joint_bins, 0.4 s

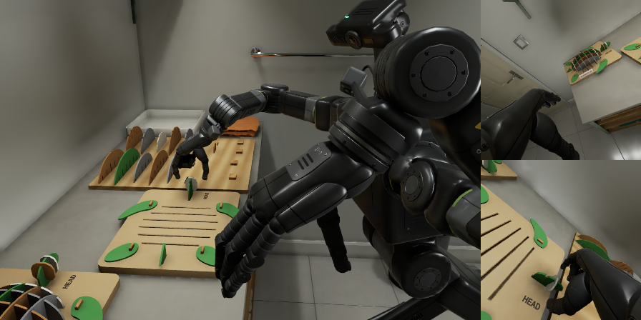R joints 96 65 -82 122 56 -81 68, 500 -276 879, 0 -3 -100, 99 -17 1, 43, tips 15 6 124, 15 86 125, 6 43 75, -10 40 66, -22 39 60. L joints 25 95 31 103 97 -98 16, 378 472 1109, 0 0 -100, -100 0 0, 96, tips 15 12 123, 21 -106 124, 4 -106 125, -13 -107 122, -28 -104 102. Torso joints 182. Base. Camera 454 799 1362, -9 -92 -38, -100 10 -1

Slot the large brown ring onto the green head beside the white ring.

134 179 143 139 177 162 44 116 128 128 128 128 128 128 128 128 128 128 128 128 128 128 128 128 128 128 128 128 128 128 255 128 128 128 128 128 128 128 128 128 128 128 128 128 128 128 128 128 128 128
